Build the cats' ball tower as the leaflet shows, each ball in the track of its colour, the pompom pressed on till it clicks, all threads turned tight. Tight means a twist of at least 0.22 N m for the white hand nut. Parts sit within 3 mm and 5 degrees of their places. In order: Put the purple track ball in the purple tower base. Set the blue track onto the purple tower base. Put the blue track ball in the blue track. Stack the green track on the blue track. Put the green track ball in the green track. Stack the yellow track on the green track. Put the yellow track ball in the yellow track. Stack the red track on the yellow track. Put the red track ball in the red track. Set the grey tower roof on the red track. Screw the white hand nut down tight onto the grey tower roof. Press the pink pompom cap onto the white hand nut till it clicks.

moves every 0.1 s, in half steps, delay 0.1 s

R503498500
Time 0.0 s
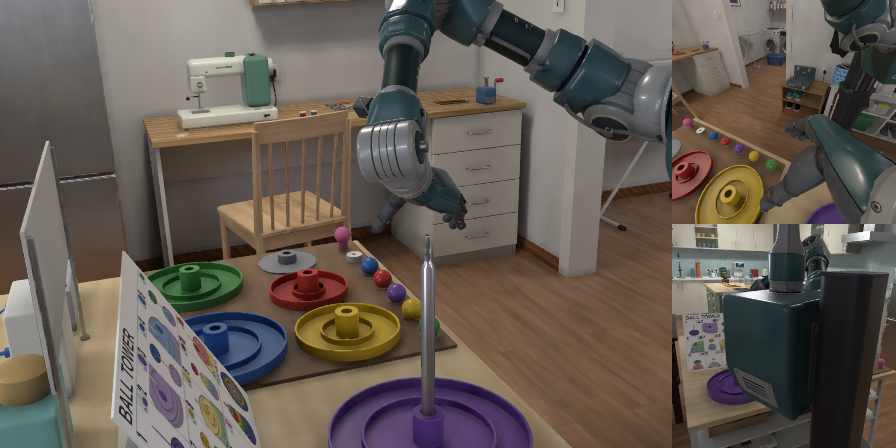C519 R524586511475580554589497545096t515488623i521606624m504606625r487607622l472604602e533505535

R503494500
R503484500e499488501
R503470500e497472500
R503456500e499458499
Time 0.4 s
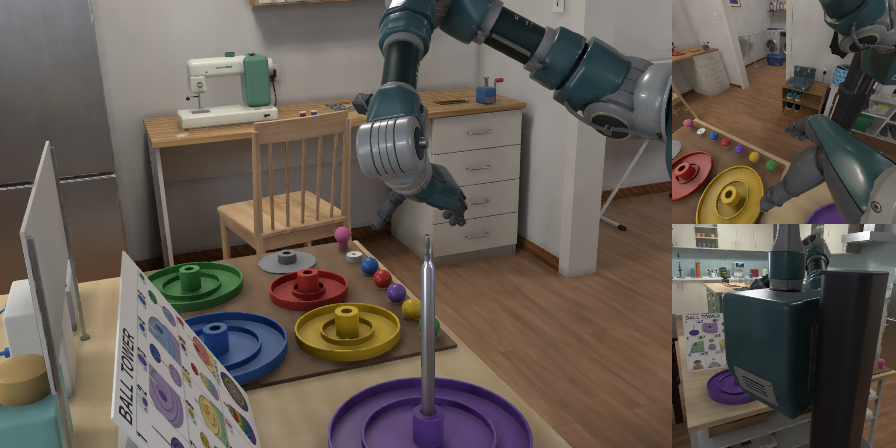C519 R524584511475580554589497545096t515488623i521606624m504606625r487607622l472604602e533504535

R503446500e503452503
R503444500e502454504
R503448500e500456503
R503454500e499458501
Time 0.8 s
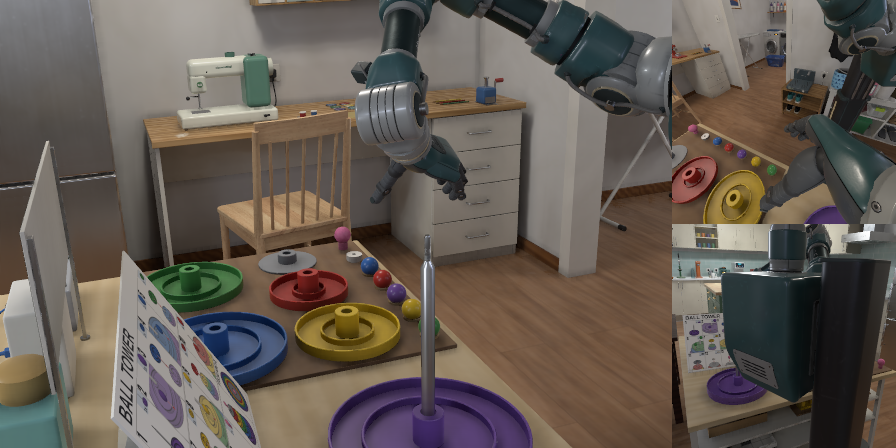C519 R524573511475580554589497545096t515488623i521606624m504606625r487607622l472604602e533494536

R503456500e499458499
R506456500e500458500
R506460500e499462499
R503460500e497462500
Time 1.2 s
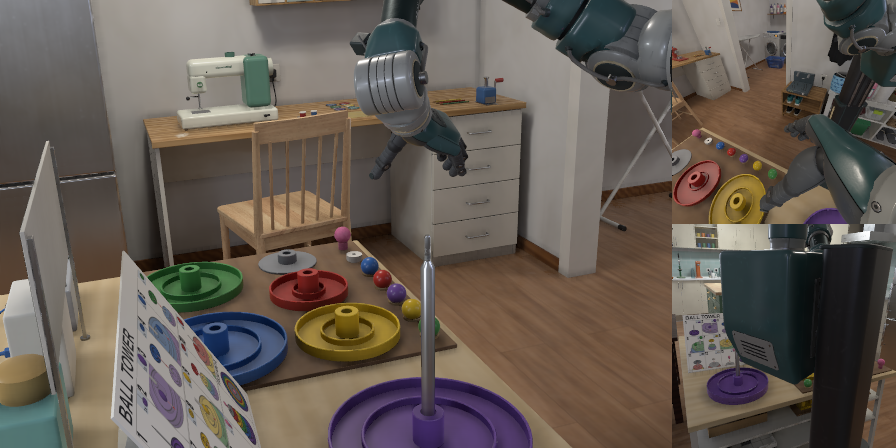C519 R524564511475580554589497545096t515488623i521606624m504606625r487607622l472604602e533485536

R503456500e497458500
R503458500e497458500
R504468501e494464497
R503482500
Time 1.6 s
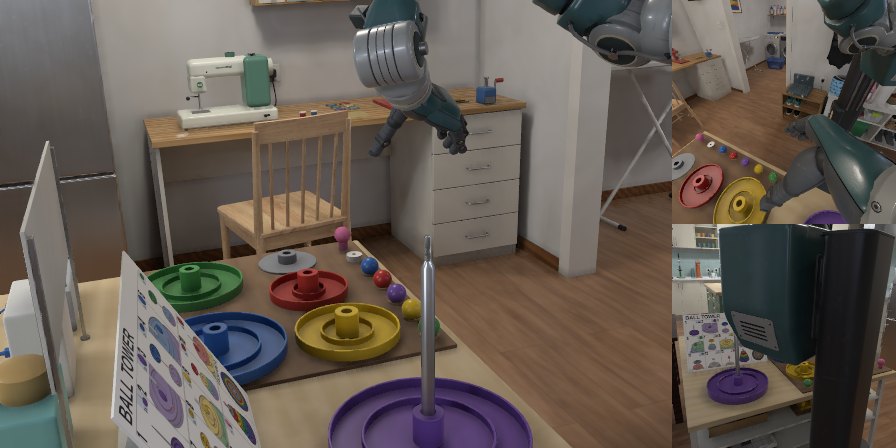C519 R524556511475580554589497545096t515488623i521606624m504606625r487607622l472604602e533476536

hold
hold
hold
hold
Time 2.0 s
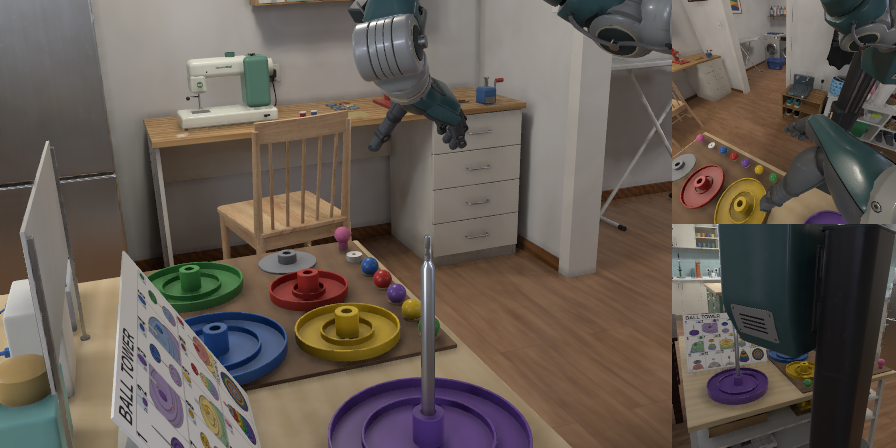C519 R524555511475580554589497545096t515488623i521606624m504606625r487607622l472604602e533474535

hold
B499498500
B497492500
B495484500
B493477499
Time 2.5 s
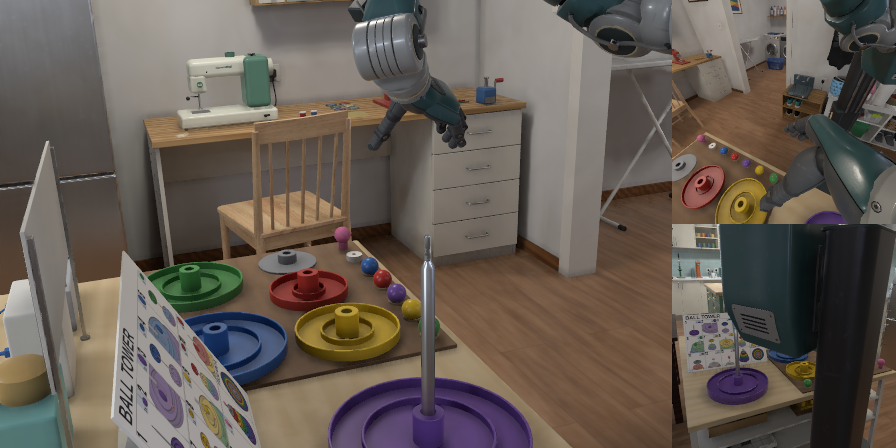C519 R523555512475580554589497545096t515488623i521606624m504606625r487607622l472604602e532474536

B490470499
B488464499
B486458499
B485455499
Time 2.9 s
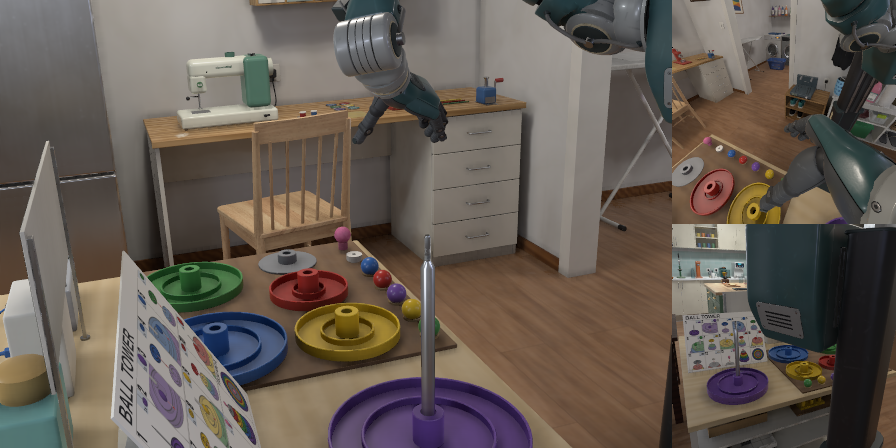C519 R517555526475580554589497545096t515488623i521606624m504606625r487607622l472604602e527474548

B484452499
B483450499
B483449499
B483449499
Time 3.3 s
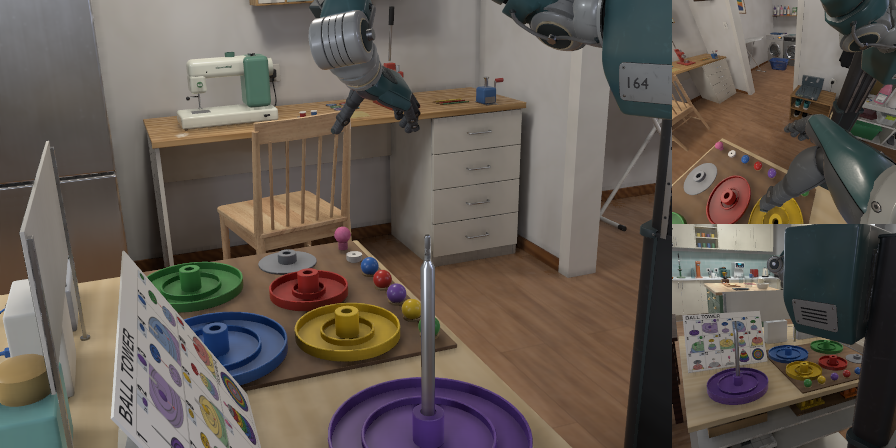C519 R509555545475580554589497545096t515488623i521606624m504606625r487607622l472604602e519474566

B484451499
B485453499
B486457499
B487461499
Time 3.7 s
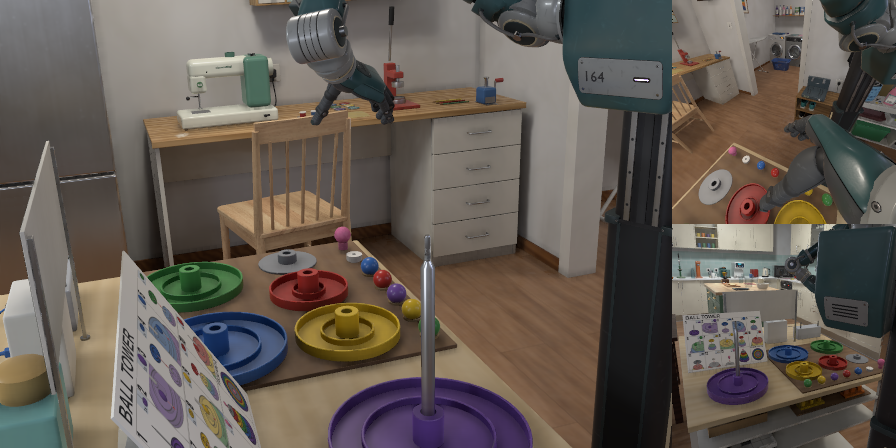C519 R500555565475580554589497545096t515488623i521606624m504606625r487607622l472604602e510473586

B489467499
B491474499
B494481500
B496488500
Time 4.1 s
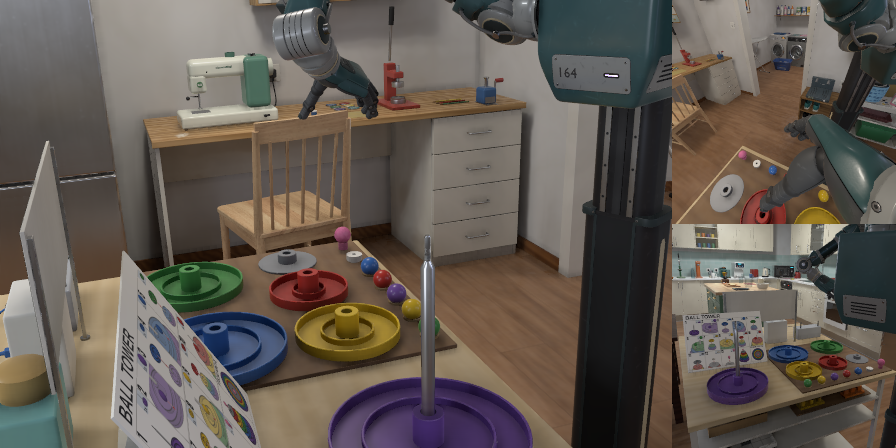C519 R494555578476580554590497544096t515488623i521606624m504606625r487607622l472604602e504473601

hold
hold
hold
hold
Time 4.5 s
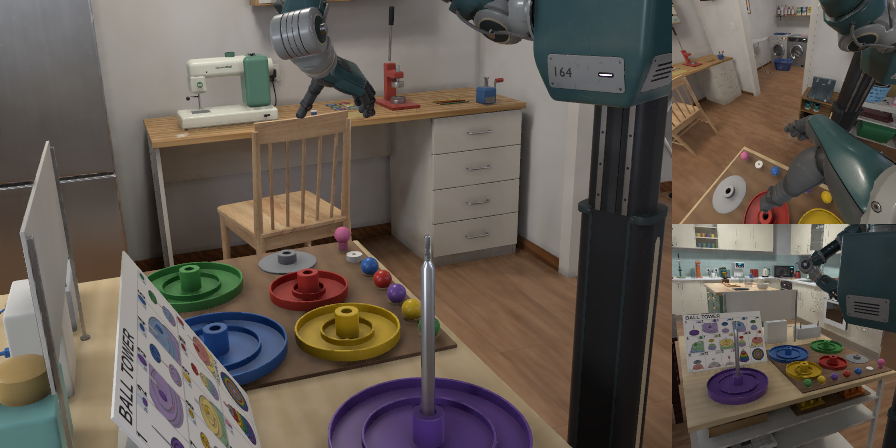C519 R494555579475580554590497544096t515488623i521606624m504606625r487607622l472604602e503473602

hold
hold
hold
hold
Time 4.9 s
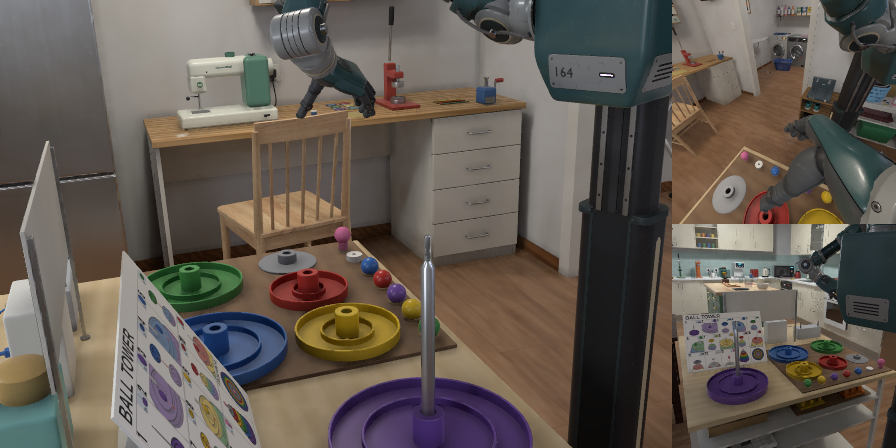C519 R494555579476580554590497544096t515488623i521606624m504606625r487607622l472604602e503474603

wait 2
Ri501500500r500489501l500498501
Ri502500500m501500500r500458494l502476507
Rm502500500r502436467l506446496
Ri502500500m502500500r503448447l507438468
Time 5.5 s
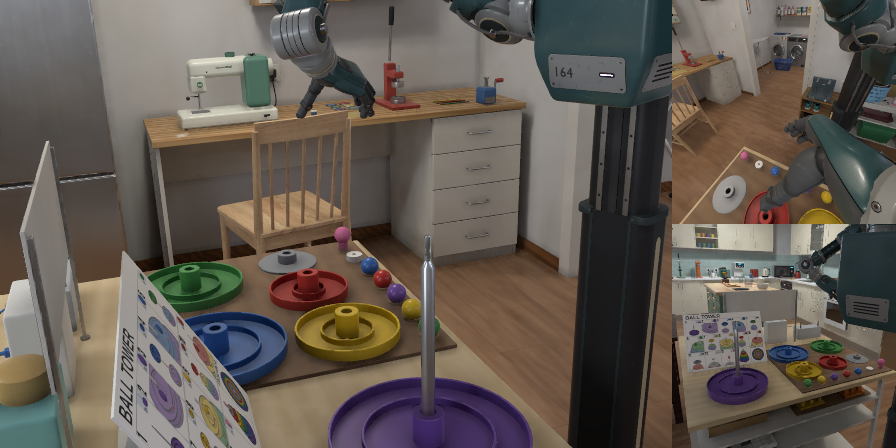C519 R494555579476580554590497544096t515488623i522605624m504606625r487579621l473591608e503473603

Rr502477454l504461454
Rr501497475l502488462
Rr500500493
Rr500499497l501500495
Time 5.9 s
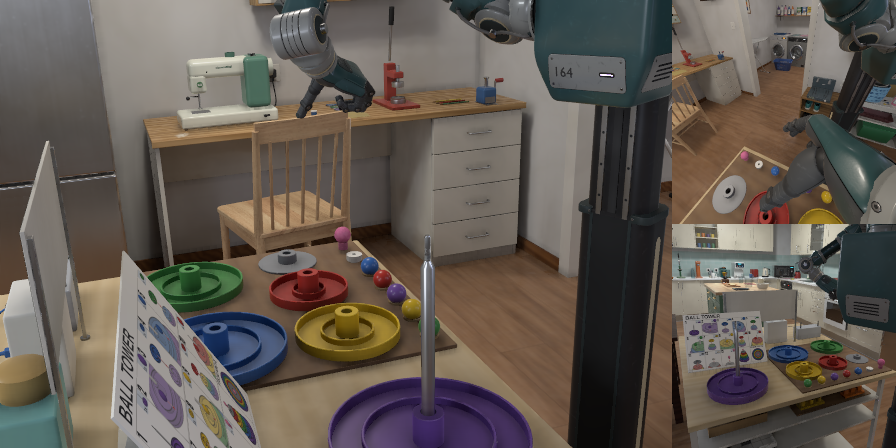C519 R494555579476580554590497544096t515488623i524605624m506606625r490541568l478539563e503473603

R504500501l500500498
R506506500497502500500
R508516500492508500500l500500499
R511528499487514502500
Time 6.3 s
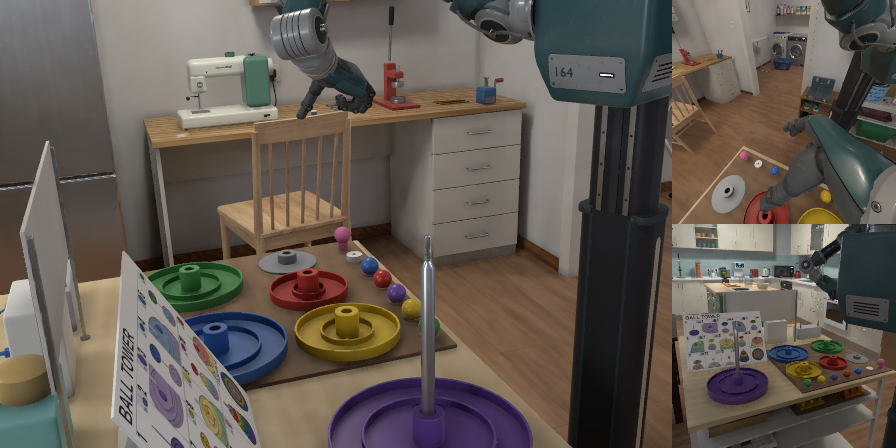C519 R494557579477582553590498543096t515488623i524605624m506606625r490540566l478539560e503474604

R516538501482518502500
R520548499477522501500e497520533
R525558493473530503500e498522538
R528564487469536504500e499528545
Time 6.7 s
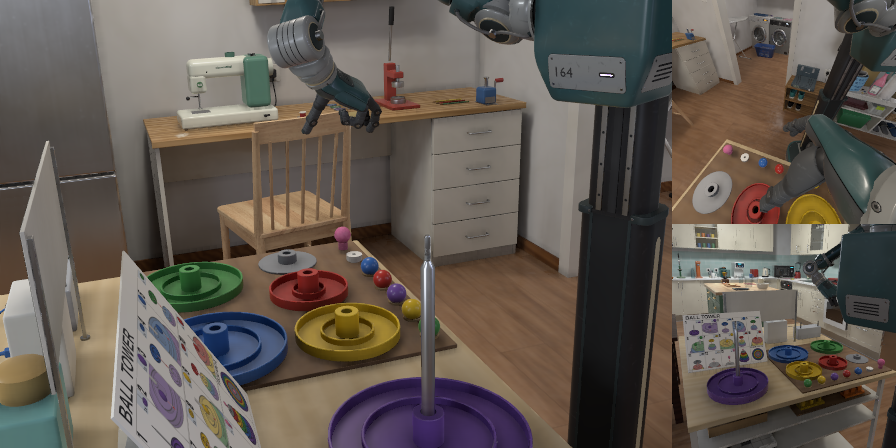C519 R497565579482587545595504530096t515488623i524605624m506606625r490540566l478539560e502477609

R529568480465542503500e500538557
R533570473463548502500e503542562
R532570464460554502500e504550563
R532568456460562502500e509556568
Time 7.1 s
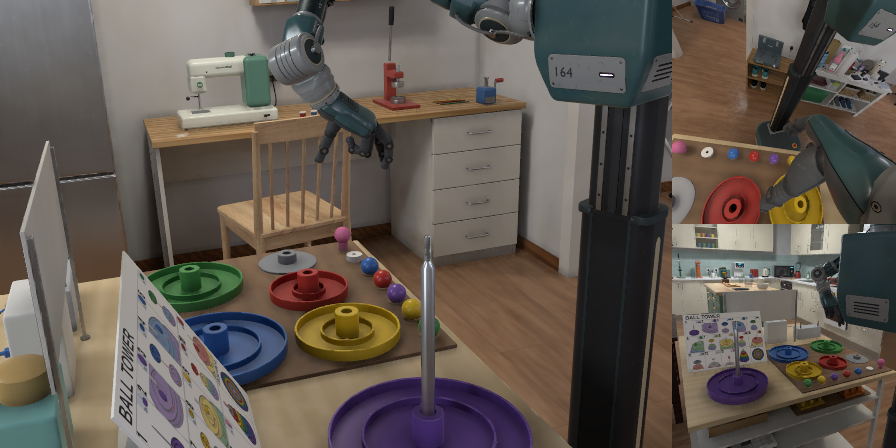C519 R503581572492597524599510492096t515488623i524605624m506606625r490540566l478539560e502486621

R529564450460568499500e513560572
R526558445460572496500e518566573
R518552441462576495500e522570571
R510544439463582493500e529576572
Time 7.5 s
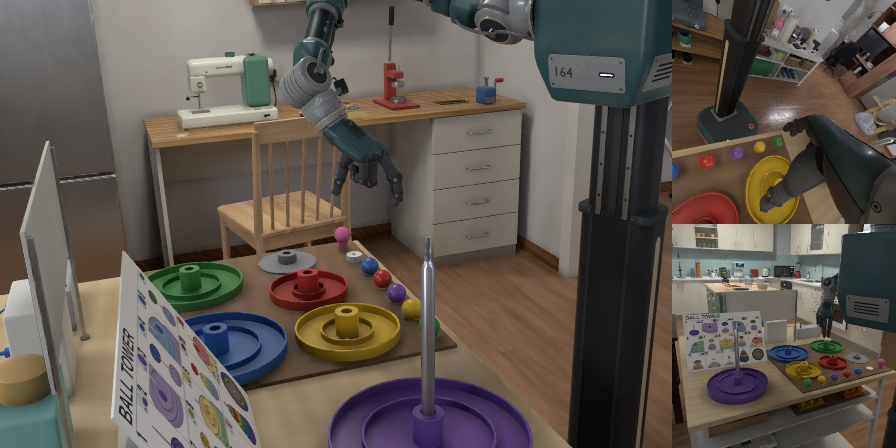C519 R507593562499600503586502450096t515488623i524605624m506606625r490540566l478539560e504495631

R501538442466584490500e533582568
R495532446467586489500e539582565
R488528454470588486500
R483524463471588484500
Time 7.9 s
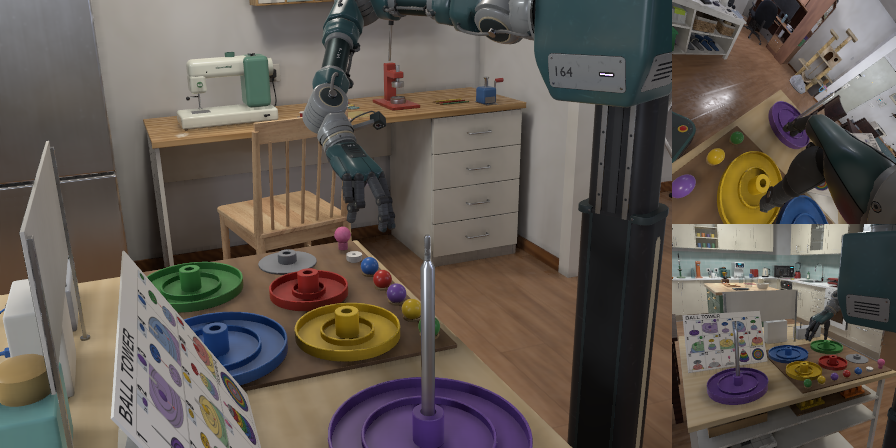C519 R506601551500598480543481411096t515488623i524605624m506606625r490540566l478539560e510509643

R479524473474584481500
R476524481475582480500
R478526491479580478500
R480526501482576478500
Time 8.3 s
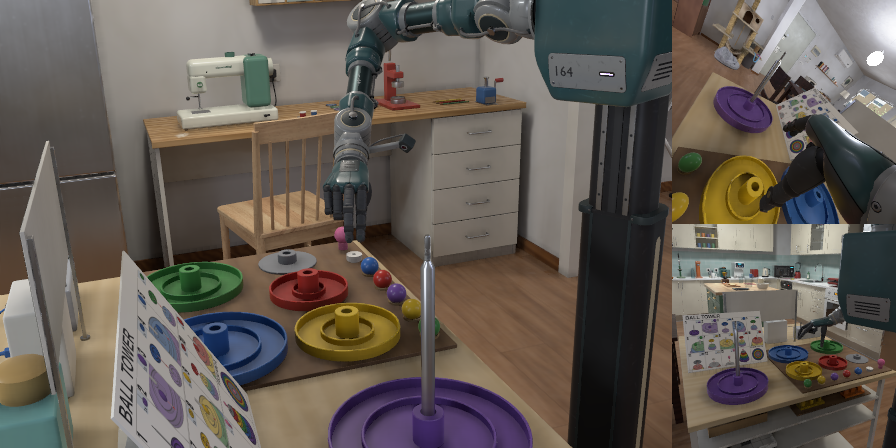C519 R501606546495593462476462410096t515488623i524605624m506606625r490540566l478539560e521528654

R485526508485570478500e552570523
R489528515486564479500e546558518
R495526517488558481500
R499524518492552482500
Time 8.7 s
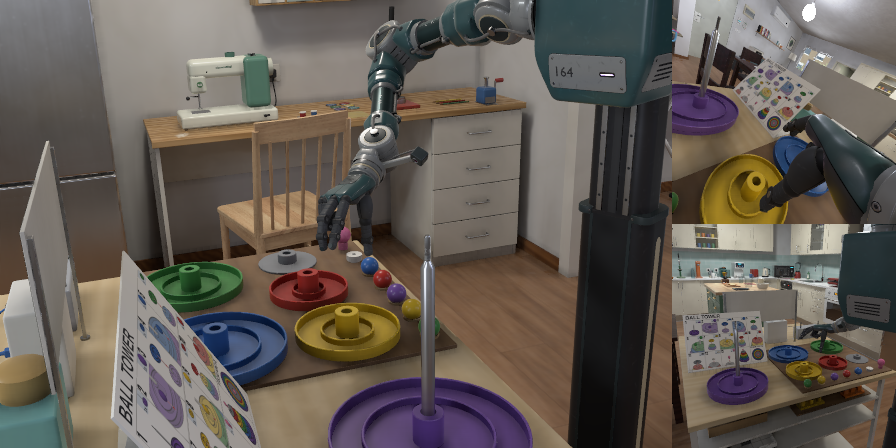C519 R498611549490590457438461432096t515488623i524605624m506606625r490540566l478539560e529538657

R502524518494546483500e536542505
R505520515496538486500e529532504
R506516514497530489500e524526503
R506512511497522492500e520518502
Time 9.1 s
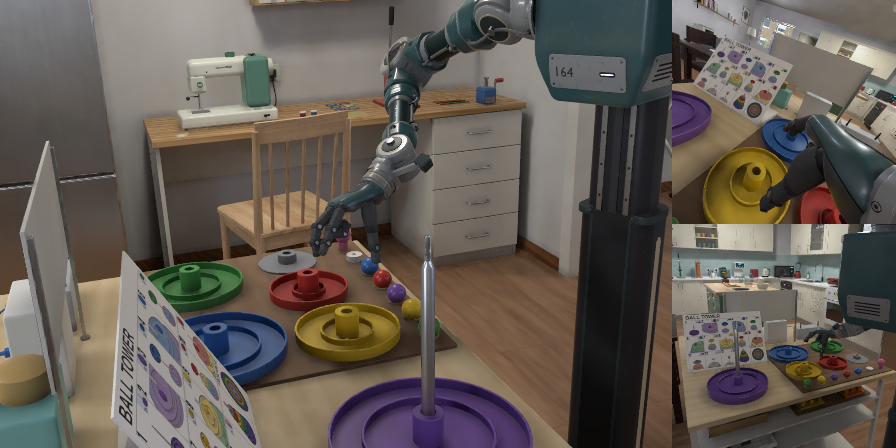C519 R498616553487589456416467457096t515488623i524605624m506606625r490540566l478539560e536547658

R506510508498516493500e513512501
R503504503500508497500e506506500
hold
R501500499
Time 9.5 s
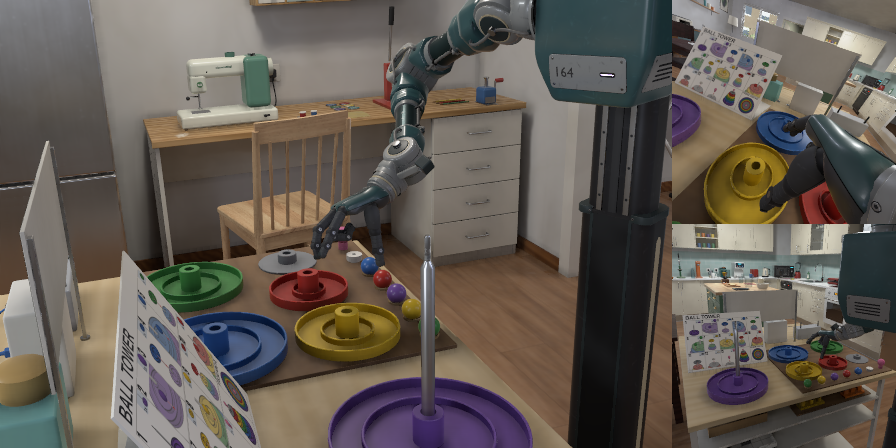C519 R499618554486589457411469465096t515488623i524605624m506606625r490540566l478539560e539550659

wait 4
R503498497
hold
hold
hold
R515506508500512497500t500504501i500493501m500496500
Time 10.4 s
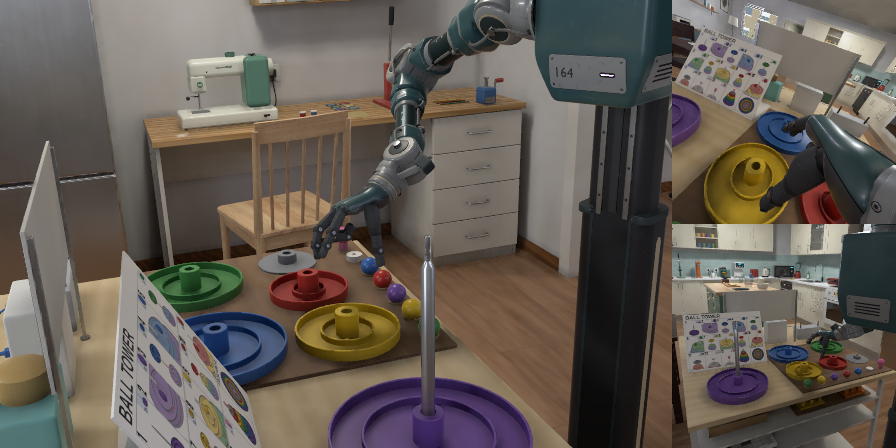C519 R499618554486589457411469465096t515488623i524605624m506606625r490540566l478539560e539550659

R526512519500522492500t500510501i500487501m500490500
R536514522498530487500t500511501i500486501m500488500
R534512522499532486500t500512500i500489500m500488500e541526502
R532512521499534486500t500512500i500491500m500488500e541528499
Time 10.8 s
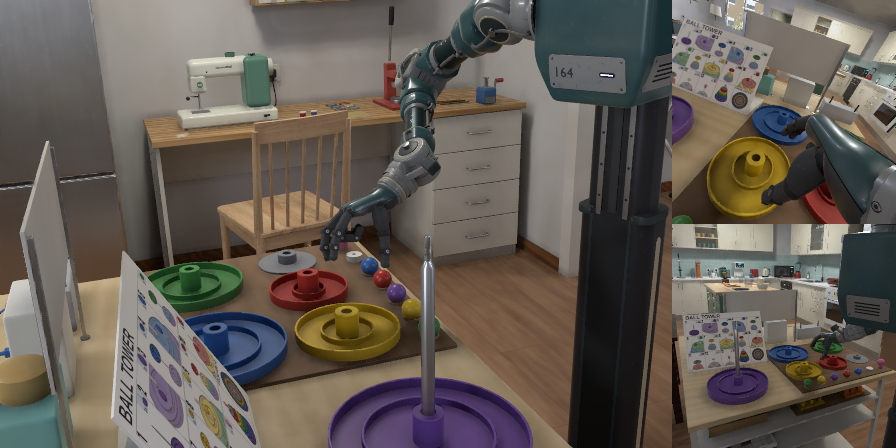C519 R504620558485590458405474480080t515498624i524592626m506596625r490540566l478539560e548556660

R529512521501534487500t500506500i500496500m500490500e542528498
R531510520501536487500t500507500i500496500m500495500e548534495
R531510520499536486500i500499500m500499500e549532493
R531512520498534487500t500514499i499494499m500496499r500501498l501500498e549530493
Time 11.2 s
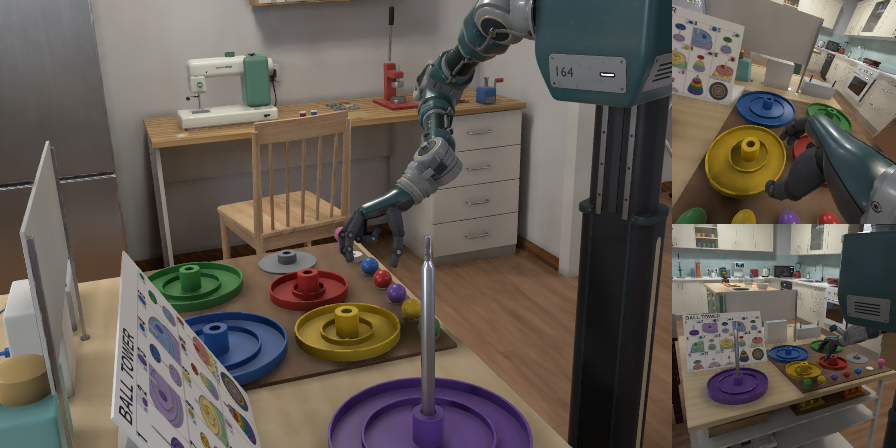C519 R510622562483591462402482501064t515507624i524586626m506585625r490540566l478539560e555561659

R529514521499534486500t500502500i500499500m500499500r500500499l501500500
R528516520501534487500t500498500m500499500
R526518519501532487500r500500501l500500501
R523520513499530489500t500497500
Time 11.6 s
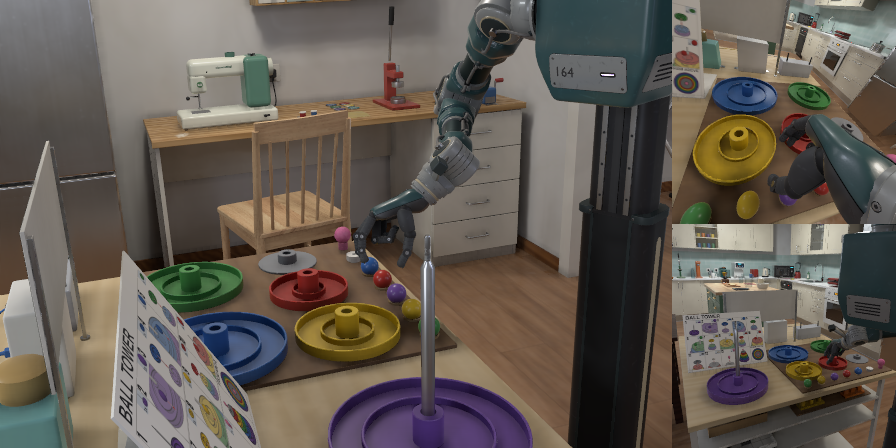C519 R517625567483592466404493528057t515511624i524583626m506584625r490540566l479539559e568569656

R517522510499528489500
R510526507500522492500e523522483
R507526504500516494500e512514487
R504518501501508496500e507508493
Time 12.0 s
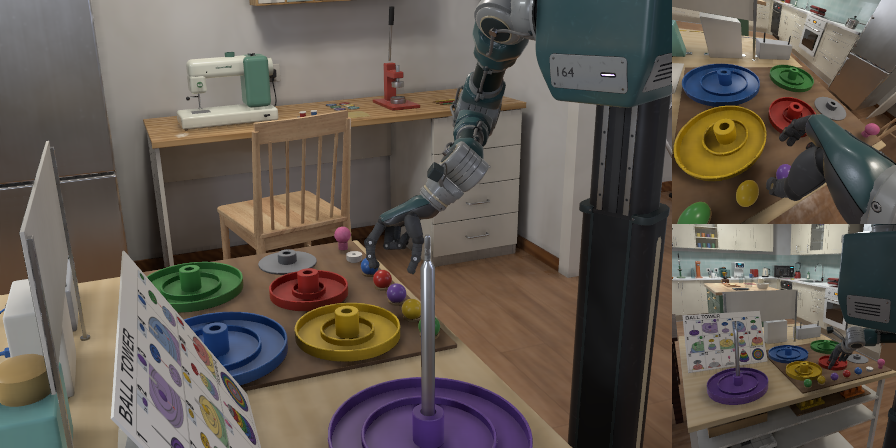C519 R520630570483593468411499545058t515510624i524583626m506584625r490540566l479539560e574574652

Re503504497
hold
hold
R506516514499500501500t500504500i500497500m500497500
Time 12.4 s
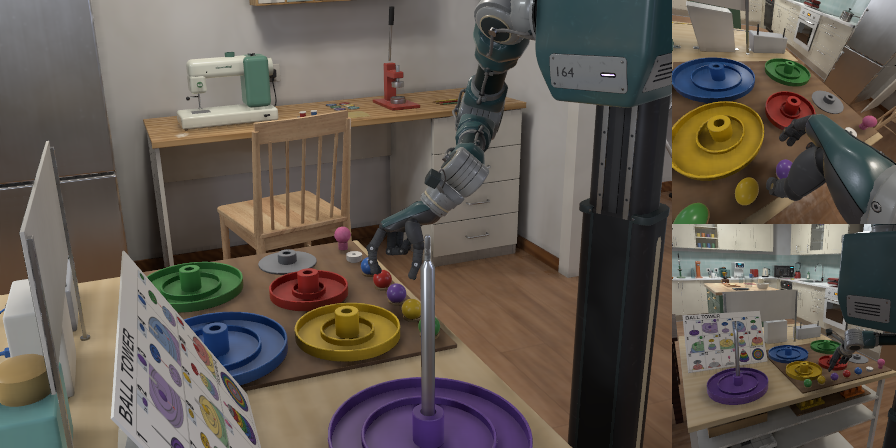C519 R520632570484594469412500547058t515510624i524583626m506584625r490540566l479539560e574575651

R513534525t500506500i500495500m500495500
R513544525
R506542514500502500500t500505500i500495500m500495500e506496503
R503538506t500504500i500495500m500495500e500502497
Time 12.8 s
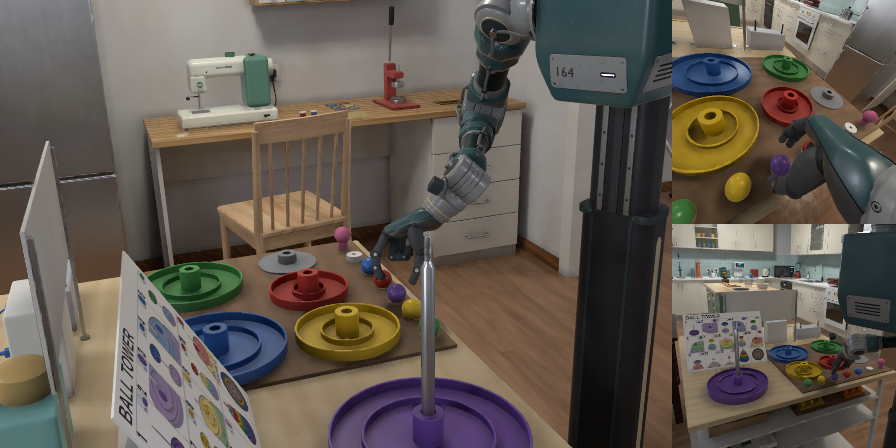C519 R522637574483593468412500547050t515515624i524579626m506580625r490540566l479539560e577572654

R501530499i500495500m500495500
R503518497t500503500i500494500m500495500
Rt500504500i500494500m500495500
Ri500494500m500495500
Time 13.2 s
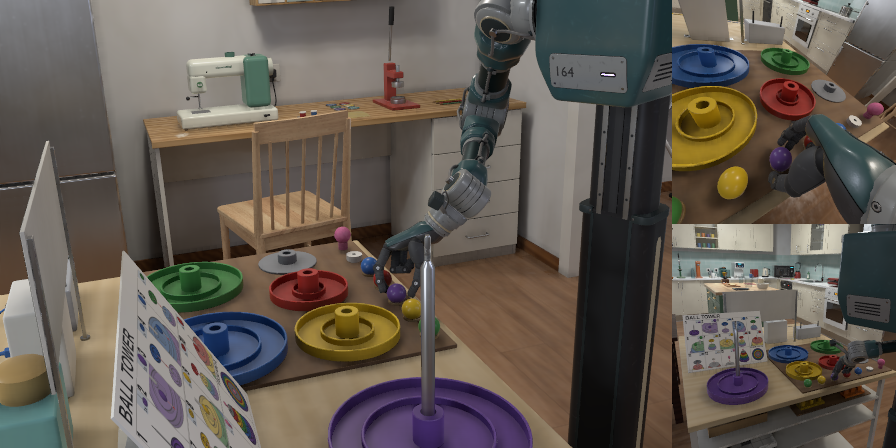C519 R522643575483593468412500547040t515518624i524573626m506574625r490540566l479539560e577573652

Rt500504500i500494500m500501500
Rt500504500i500494500
Rt500499500i500498500m500499500
Rt500505499i499496499m500495499r500500499l500500499
